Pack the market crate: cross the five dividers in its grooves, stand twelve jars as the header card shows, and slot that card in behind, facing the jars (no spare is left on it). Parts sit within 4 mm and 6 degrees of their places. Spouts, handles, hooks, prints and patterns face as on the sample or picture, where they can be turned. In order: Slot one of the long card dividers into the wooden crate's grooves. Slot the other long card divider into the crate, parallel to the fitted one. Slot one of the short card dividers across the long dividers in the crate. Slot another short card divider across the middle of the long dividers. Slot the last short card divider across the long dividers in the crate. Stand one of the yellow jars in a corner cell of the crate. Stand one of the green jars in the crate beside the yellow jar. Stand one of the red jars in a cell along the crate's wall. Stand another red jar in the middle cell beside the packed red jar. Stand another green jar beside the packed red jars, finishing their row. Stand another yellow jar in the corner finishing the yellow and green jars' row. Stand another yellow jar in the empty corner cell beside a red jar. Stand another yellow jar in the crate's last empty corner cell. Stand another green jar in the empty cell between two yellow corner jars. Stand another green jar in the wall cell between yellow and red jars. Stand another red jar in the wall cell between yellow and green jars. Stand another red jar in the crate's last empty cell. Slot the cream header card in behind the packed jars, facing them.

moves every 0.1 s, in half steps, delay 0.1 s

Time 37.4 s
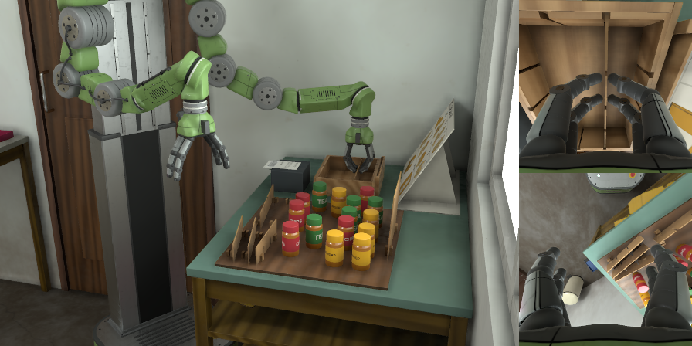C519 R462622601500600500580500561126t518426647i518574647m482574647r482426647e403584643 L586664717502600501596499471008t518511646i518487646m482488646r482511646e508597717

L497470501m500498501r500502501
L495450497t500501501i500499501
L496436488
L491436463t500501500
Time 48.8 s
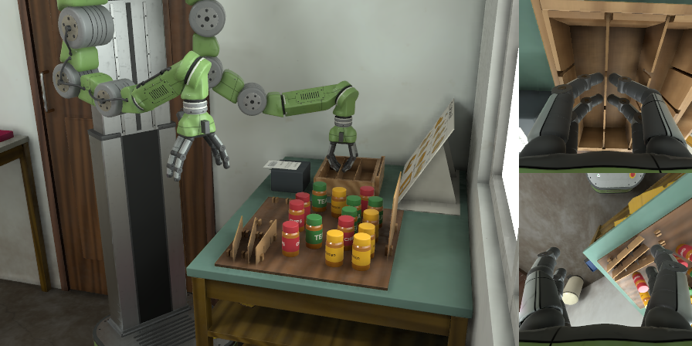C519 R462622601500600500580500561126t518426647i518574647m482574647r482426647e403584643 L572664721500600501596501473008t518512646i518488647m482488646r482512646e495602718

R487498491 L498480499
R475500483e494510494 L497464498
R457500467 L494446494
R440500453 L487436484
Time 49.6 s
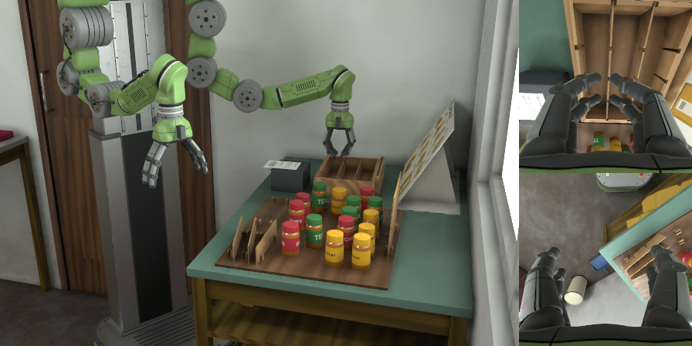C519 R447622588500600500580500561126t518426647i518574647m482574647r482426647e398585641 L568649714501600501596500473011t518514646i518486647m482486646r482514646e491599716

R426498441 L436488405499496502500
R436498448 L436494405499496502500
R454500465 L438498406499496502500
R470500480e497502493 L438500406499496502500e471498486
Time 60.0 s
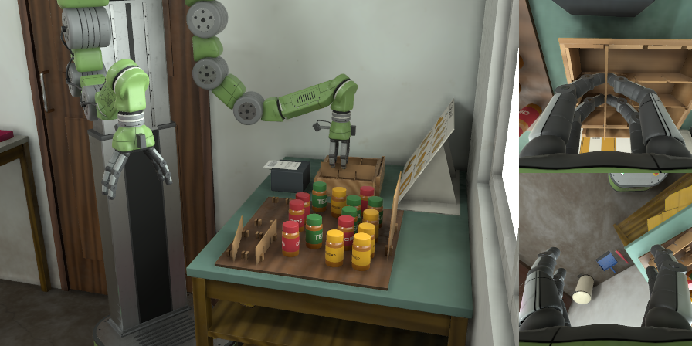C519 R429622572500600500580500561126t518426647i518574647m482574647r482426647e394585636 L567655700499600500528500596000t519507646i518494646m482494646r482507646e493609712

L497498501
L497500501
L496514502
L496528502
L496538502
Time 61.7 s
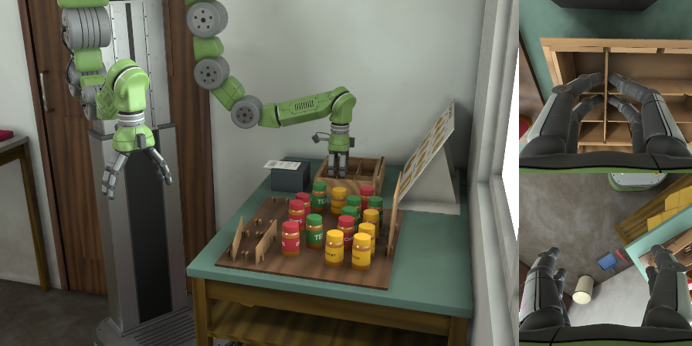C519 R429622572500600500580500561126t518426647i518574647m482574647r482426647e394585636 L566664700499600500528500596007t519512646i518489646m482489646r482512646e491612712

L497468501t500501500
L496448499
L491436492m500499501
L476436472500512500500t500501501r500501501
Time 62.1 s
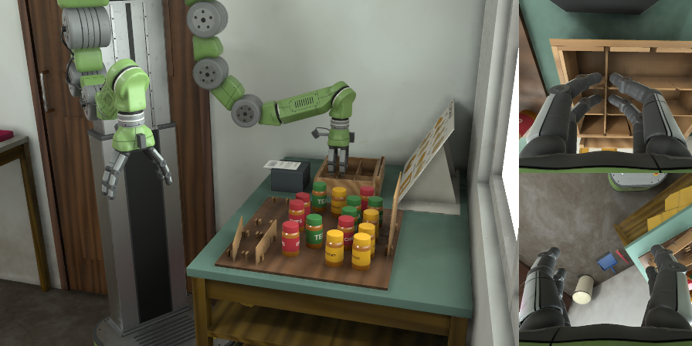C519 R429622572500600500580500560126t518426647i518574647m482574647r482426647e394585636 L566659700499600500528500596010t519513646i518487646m482487646r482513646e492610712

L457448450500524500500
L440462431500530500500
L432474421500532500500
L428484416500532500500
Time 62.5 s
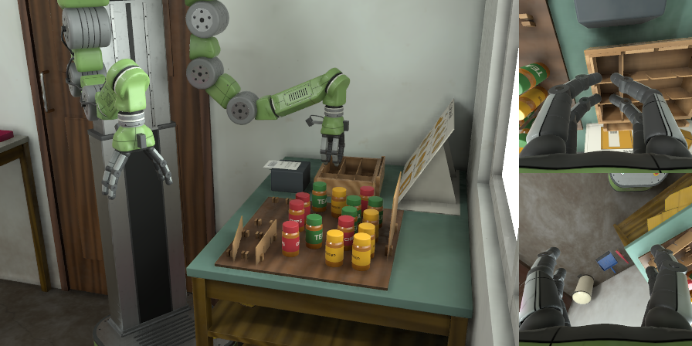C519 R429622572500600500580500560126t518426647i518574647m482574647r482426647e394585636 L557647688500600500544500590012t519514647i518487646m482486647r482514647e485607709

L428490416499532502500
L427496418499532502500
L427498418499532502500
L427500418499532502500
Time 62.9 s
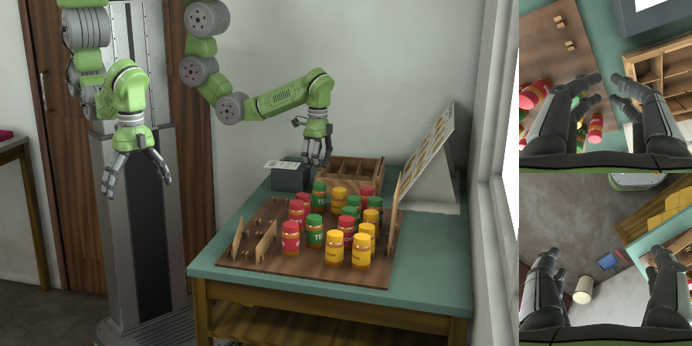C519 R429622572500600500580500561126t518426647i518574647m482574647r482426647e394585636 L544645673500600501561499579012t519514647i518487646m482486647r482514647e480607707

L430498417499532502500
L428500416499532502500
L428500416499532502500
L428500416497532501500
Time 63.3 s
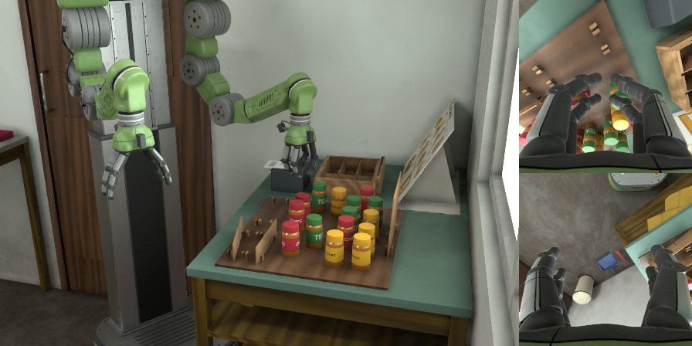C519 R429622572500600500580500561126t518426647i518574647m482574647r482426647e394585636 L528645653500600501579499561012t519514647i518487646m482486647r482514647e476607703

L428498416497532501500
L430500417499532502500
L430500417499532502500
L428500416497532501500
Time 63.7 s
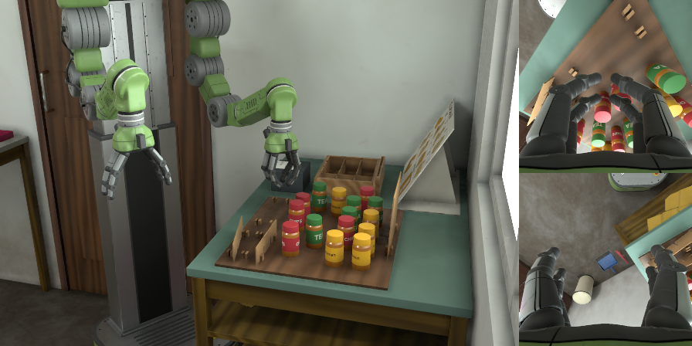C519 R429622572500600500580500561126t518426647i518574647m482574647r482426647e394585636 L514646635500600501591500541012t519514647i518487646m482486647r482514647e475607695

L428502416497532501500
L430504417497532501500
L432506418500534500500
L432508421500532500500
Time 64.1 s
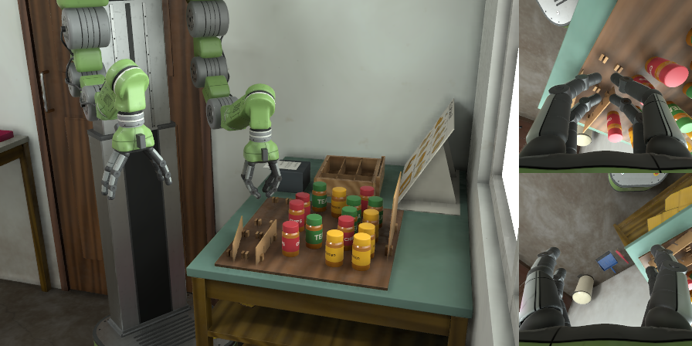C519 R429622572500600500580500561126t518426647i518574647m482574647r482426647e394585636 L499647617500600501598500519012t519514647i518487646m482486647r482514647e473606684

L438510427497532501500
L455510446497532501500
L472506467497530501500
L488502485497520501500
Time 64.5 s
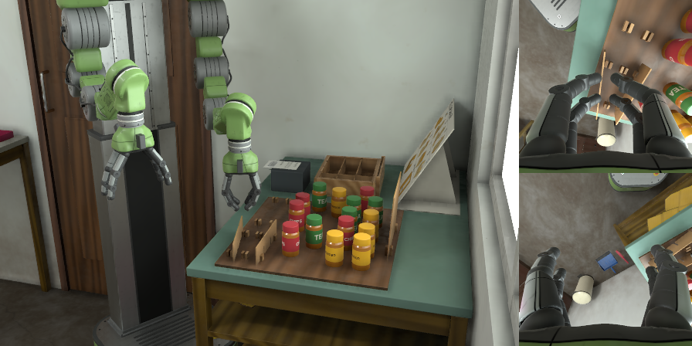C519 R428622572500600500580500561126t518426647i518574647m482574647r482426647e394585636 L488649604501600501600499498012t519514647i518487646m482486647r482514647e471604677

hold
hold
hold
hold
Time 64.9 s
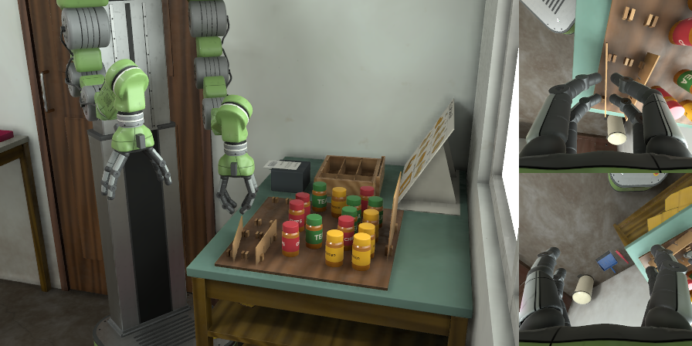C519 R428622572500600500580500560126t518426647i518574647m482574647r482426647e394585636 L487649602501600500599499489012t519514647i518487646m482486647r482514647e471604675

hold
L499498504
L501498506
hold
hold
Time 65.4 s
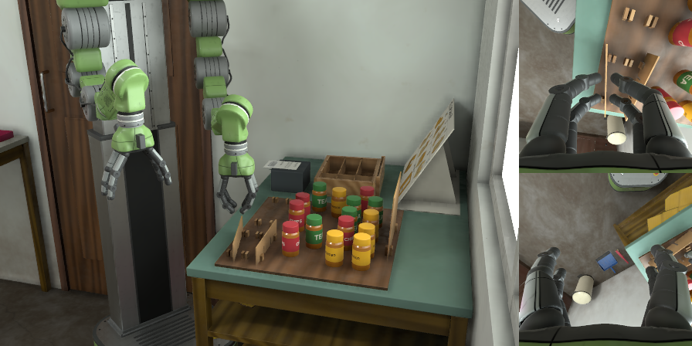C519 R428622572500600500580500560126t518426647i518574647m482574647r482426647e394585636 L487649602500600500599500489012t519514647i518487646m482486647r482514647e471604676

hold
L501518503
L501538503
L501554503
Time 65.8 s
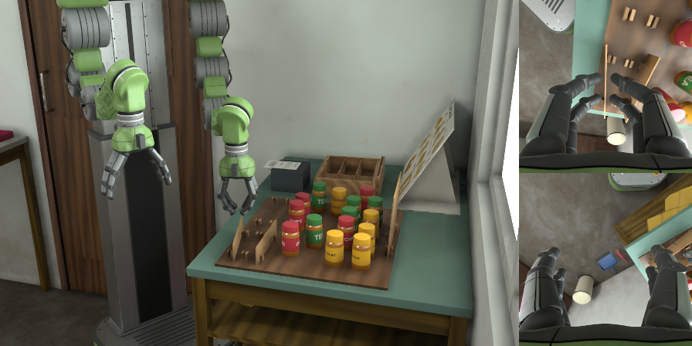C519 R428622572500600500580500561126t518426647i518574647m482574647r482426647e394585636 L487652602500600500599500489012t519514647i518487646m482486647r482514647e471604676

L501560503t500496500i500502501m500504500r500496500
L501548503t500494500i500504501m500506500r500494500
L501528503t500494500
L499512502t500494500i500506500m500506500r500494500
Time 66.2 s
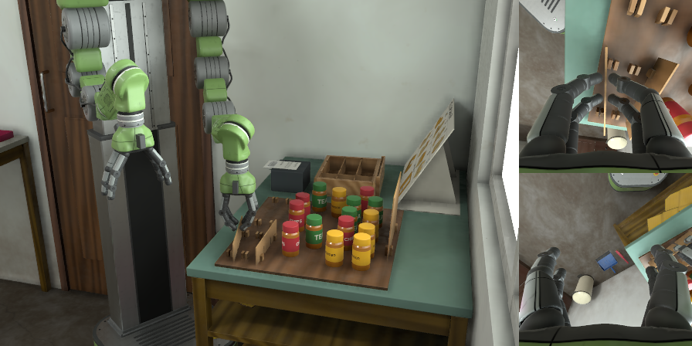C519 R429622572500600500580500561126t518426647i518574647m482574647r482426647e394585636 L487662602500600500599500490005t519510647i518489647m482490647r482511647e471607677

L499506502t500495500i500506500m500505500r500494500
Lt500495498i500508497m500508497r500493497
Lt500487492i500519489m500520488r500481489
Lt500479487i500530480m500531480r500470480
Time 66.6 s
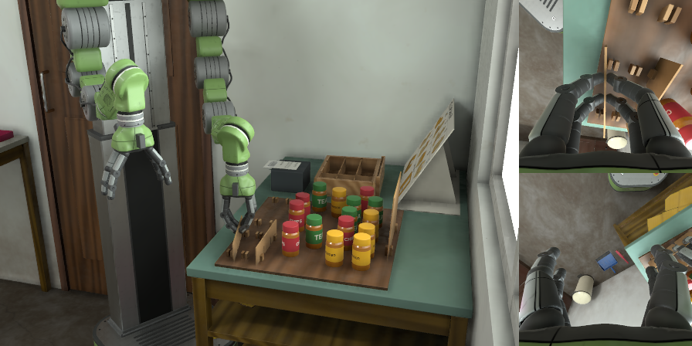C519 R428622572500600500580500561126t518426647i518574647m482574647r482426647e394585636 L487663602501600500599499489000t519507647i518492647m482492647r482507647e471608677

Lt500478486i500531479m500532478r500468478
Li500530480m500531480r500469480
hold
L501496503
L501484503
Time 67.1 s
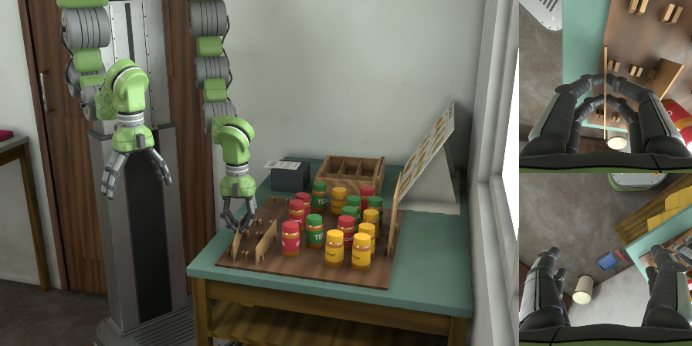C519 R428622572500600500580500560126t518426647i518574647m482574647r482426647e394585636 L487664602500600500599500489000t519506646i518493646m482494646r482506646e471608677

L501466503
L502440504
L507422512500498500500
L522420529500488500500
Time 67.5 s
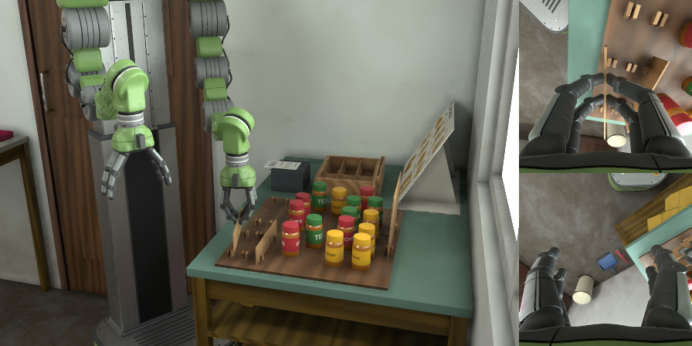C519 R428622572500600500580500560126t518426647i518574647m482574647r482426647e394585636 L488655603501600500599499490000t519506646i518493646m482494646r482506646e471606677

L538430552502478501500
L553446572502472501500
L563460583500472500500
L567474590502470501500
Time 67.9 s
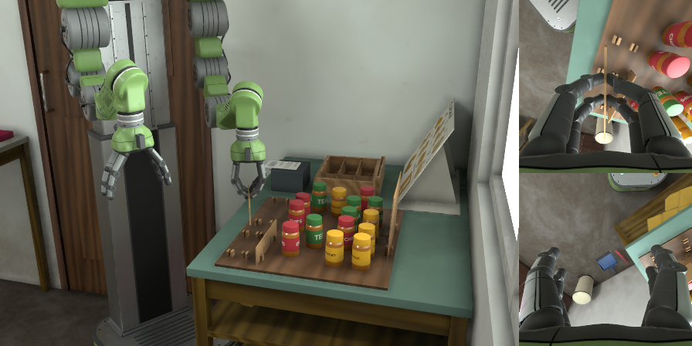C519 R428622572500600500580500561126t518426647i518574647m482574647r482426647e394585636 L496642614500600500600500505000t519506646i518493646m482494646r482506646e473604682

L570482593502470501500
L569488594503470499500
L569492594503470499500
L568496593503470499500
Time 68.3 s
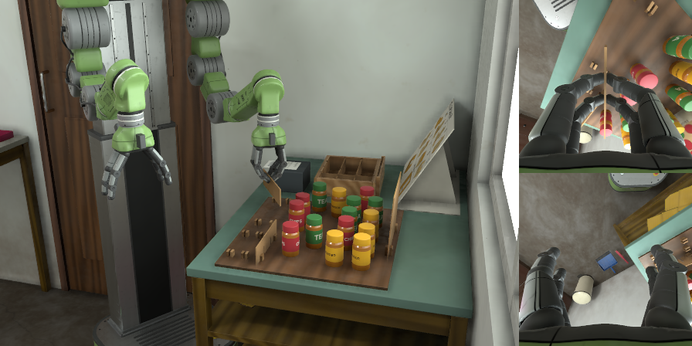C519 R429622572500600500580500561126t518426647i518574647m482574647r482426647e394585636 L510638632500600499597500526000t519506646i518493646m482494646r482506646e474603694

L570498593501470498500
L570500593501470498500
L570500593503470499500
L569500594503468499500
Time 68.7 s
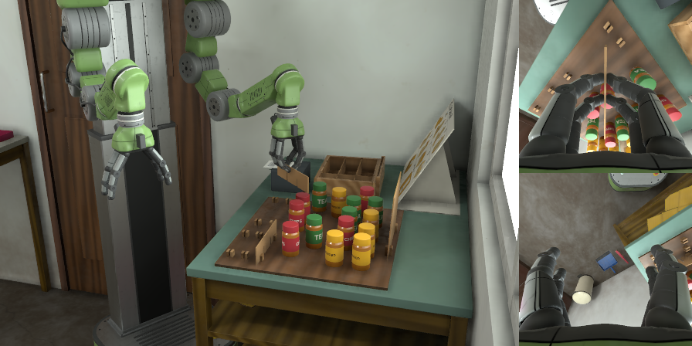C519 R429622572500600500580500561126t518426647i518574647m482574647r482426647e394585636 L524638651500600499589500545000t519506646i518493646m482494646r482506646e474603703

L568500593501468498500
L568500593501470498500
L568500593503470499500
L569500592503470499500
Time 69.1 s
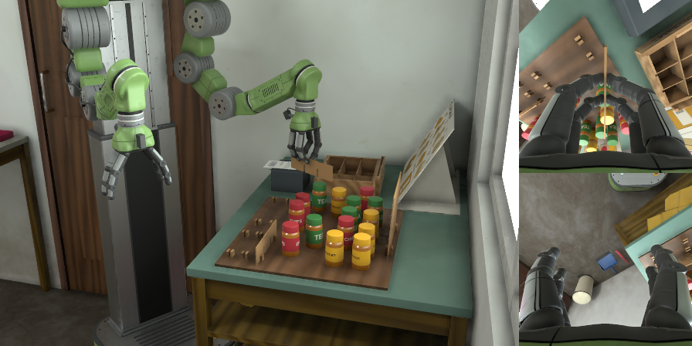C519 R429622572500600500580500561126t518426647i518574647m482574647r482426647e394585636 L538638670500600500577500564000t519506646i518493646m482494646r482506646e476603708

L569500592501470498500
L569504592501470498500
L568508593501470498500
L568512593501470498500
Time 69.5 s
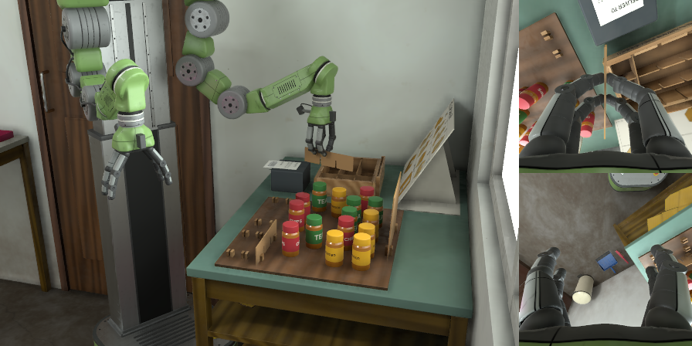C519 R429622572500600500580500561126t518426647i518574647m482574647r482426647e394585636 L552639689500600500562500579000t519506646i518493646m482494646r482506646e482603710

L565516589501470498500
L563522585501470498500
L558526579501470498500
L544522560501470498500
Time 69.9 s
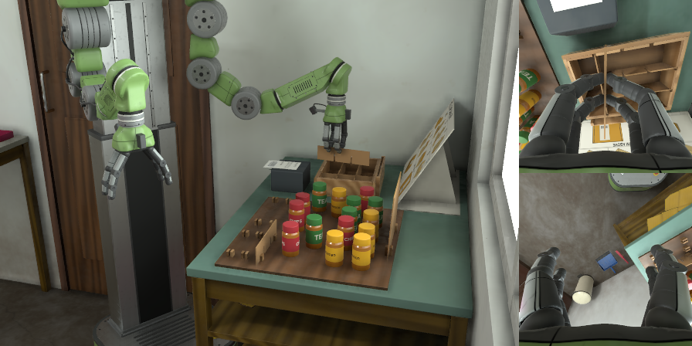C519 R429622572500600500580500561126t518426647i518574647m482574647r482426647e394585636 L565643707499600500543501590000t519506646i518493646m482494646r482506646e492605714

L526516537501472498500
L511508517501482498500
hold
L497498501
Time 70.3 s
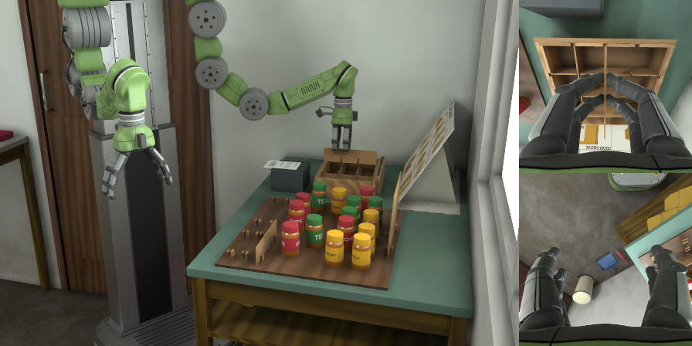C519 R429622572500600500580500561126t518426647i518574647m482574647r482426647e394585636 L571646714500600500528500596000t519506646i518493646m482494646r482506646e497606716

hold
hold
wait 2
L496498499
hold
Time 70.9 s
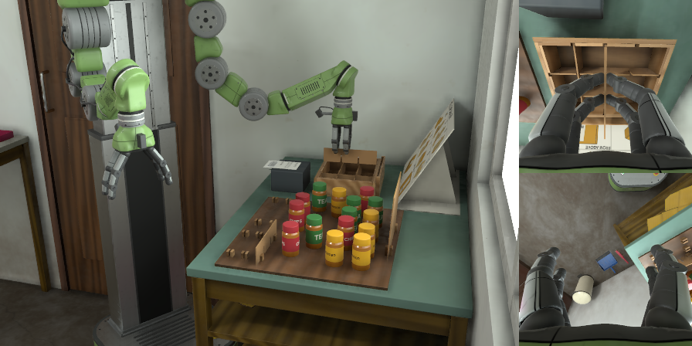C519 R429622572500600500580500561126t518426647i518574647m482574647r482426647e394585636 L571646714500600500528500596000t519506646i518493646m482494646r482506646e497606716

hold
hold
L498502499501500506500
L499506497502500508500
L501512498502500508500
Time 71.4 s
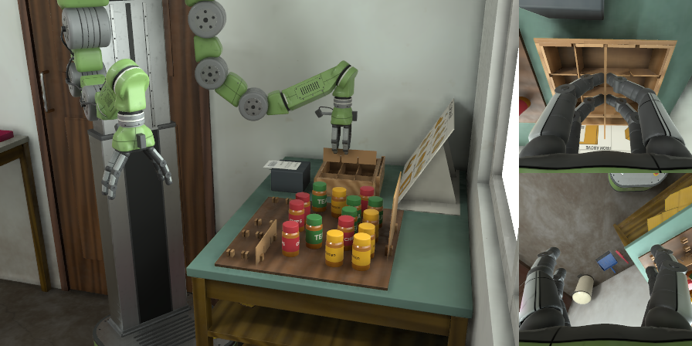C519 R429622572500600500580500561126t518426647i518574647m482574647r482426647e394585636 L570646714499600500528500596000t519506646i518493646m482494646r482506646e497606716

L503516499501502506500
L503518499
L506516499500500500500
L499520502497498493500
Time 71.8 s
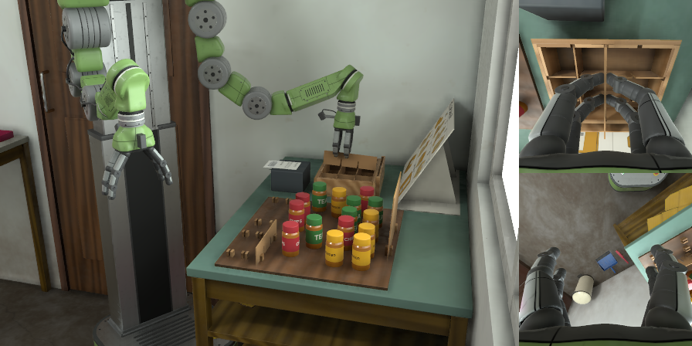C519 R429622572500600500580500561126t518426647i518574647m482574647r482426647e394585636 L571650714494600501529501596000t519506646i518493646m482494646r482506646e500605716

L493524503496500488500
L492518502498500489500
L494506501
hold
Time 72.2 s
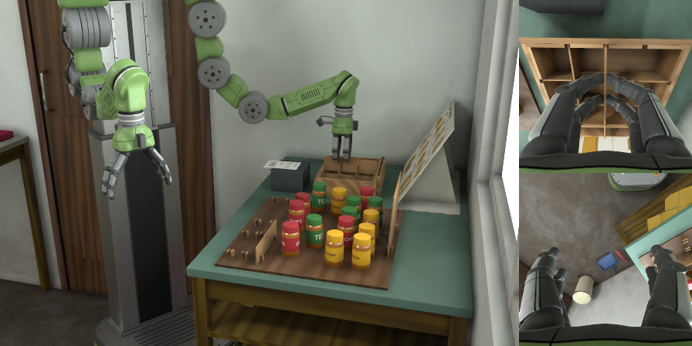C519 R429622572500600500580500561126t518426647i518574647m482574647r482426647e394585636 L571654714499600500529501596000t519506646i518493646m482494646r482506646e496609716

Lt500480488m500532479
L497502501
L497514501
L497528501
